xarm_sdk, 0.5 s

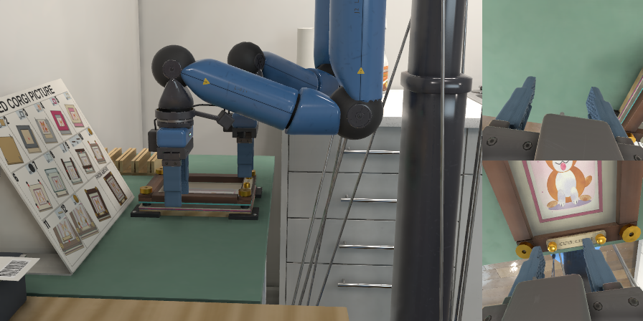R 261 20 86, 0 0 -100, 0 -100 0, 53. L 369 240 92, 0 0 -100, 0 -100 0, 70. Base. Camera 177 1348 418, 7 -97 -23, -100 -7 0
right.set_servo_cartesian([261.1, 20.0, 85.7, -179.9, 0.0, -0.2])
right.set_gripper_position(475)
left.set_servo_cartesian([369.3, 239.9, 91.6, -179.9, 0.2, 0.0])
left.set_gripper_position(633)
base.move(0.0, 0.0, 0.0)

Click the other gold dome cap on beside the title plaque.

right.set_servo_cartesian([278.6, -96.2, 98.2, -180.0, 0.1, -0.3])
right.set_gripper_position(634)
left.set_servo_cartesian([369.1, 239.4, 91.9, -179.9, 0.2, 0.0])
base.move(-0.1, 0.0, 0.0)
